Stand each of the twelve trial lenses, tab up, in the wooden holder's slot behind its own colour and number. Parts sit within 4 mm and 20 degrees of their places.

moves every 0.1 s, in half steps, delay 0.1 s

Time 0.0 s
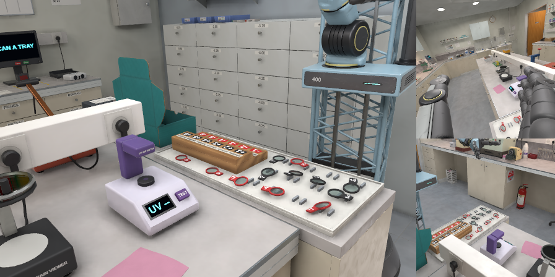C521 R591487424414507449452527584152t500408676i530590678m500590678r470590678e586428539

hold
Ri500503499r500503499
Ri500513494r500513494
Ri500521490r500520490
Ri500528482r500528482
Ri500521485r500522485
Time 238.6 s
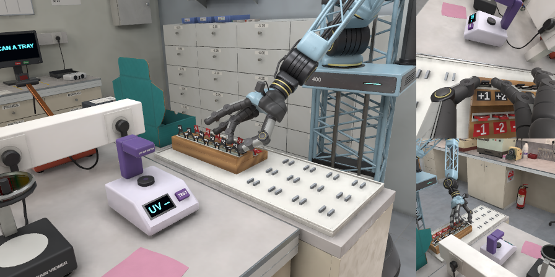C521 R518588467433566466438474574022t500476676i530610668m500522678r470609669e636449494

R517458521504502498500i500510492r500513490e523460539
R518452538511504496500t500498500i500507494m500502500r500510492e527450553
R524448560518506491500t500495500m500506500r500506495e522434572
R530448578523506485500t500491500m500509500e511422591
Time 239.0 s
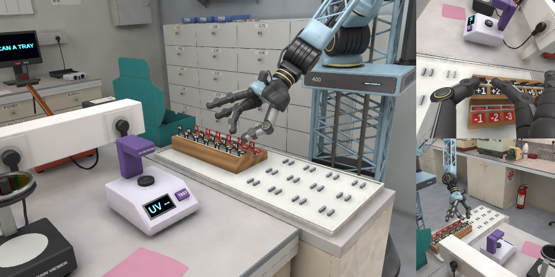C521 R522579473433569471438472573024t500475676i530623658m500523678r470623659e641439505

R527456578518504481500t500489500i500501499m500511500e487420600
R520470562511502480500e460428601
R512478548505500481500
R513480544503498480500
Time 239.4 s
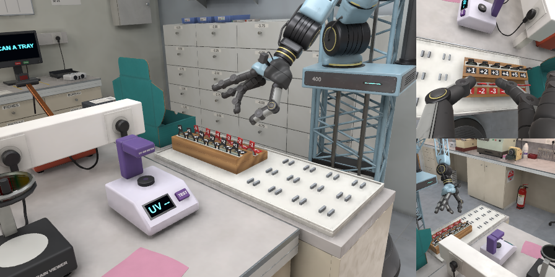C521 R527571486441578479437471572044t500466676i530624657m500533678r470624657e638427520

R513478541502498481500
R511482532501498486500
R508488519500498487500
R504492514500500490500
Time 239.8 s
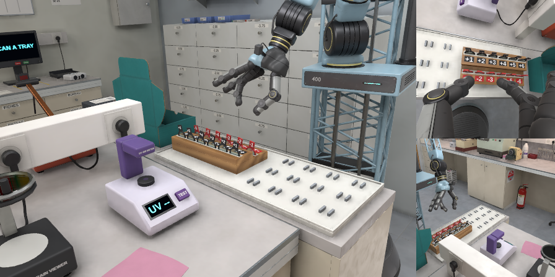C521 R530567495451585479432478570048t500463676i530624657m500535678r470624657e625416543

R502492514499500492500
R504492514499498492500
R504490514498498490500
R503490515498498490500
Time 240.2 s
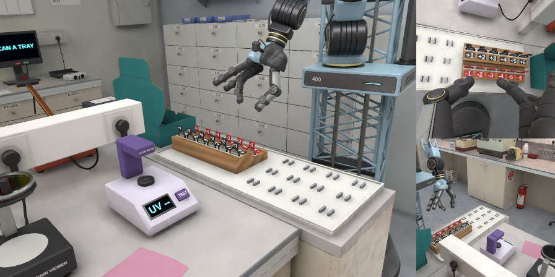C521 R531566497456587479431482570048t500463676i530624657m500535678r470624657e621414551

R504490514499498492500
R504488514499498492500e489492540
R504484514498500490500
R503484513498500493500
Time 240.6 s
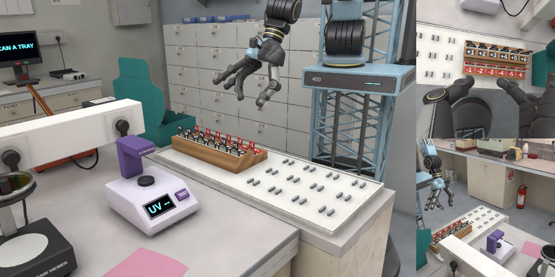C521 R532563501463590477429488569048t500463676i530624657m500535678r470624657e616411562

R502490507498500496500
hold
R498500499
hold
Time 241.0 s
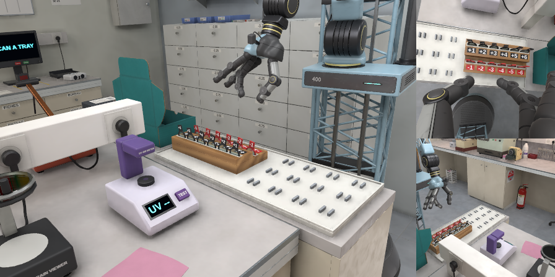C521 R532561502465591476429491570048t500463676i530624657m500535678r470624657e616411565

hold
hold
hold
hold
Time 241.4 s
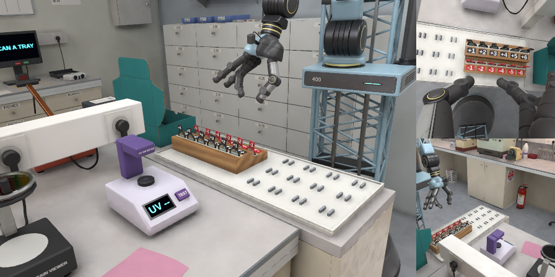C521 R532561502465591476429491570048t500463676i530624657m500535678r470624657e616411565

hold
hold
hold
hold
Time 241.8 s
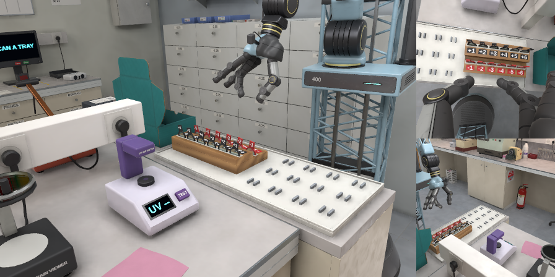C521 R532561502465591476429491570048t500463676i530624657m500535678r470624657e616411565

hold
hold
hold
hold
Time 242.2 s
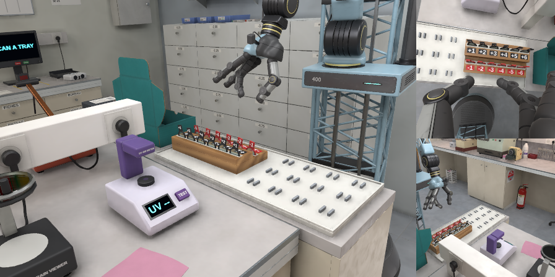C521 R532561502465591476429491570048t500463676i530624657m500535678r470624657e616411565

done
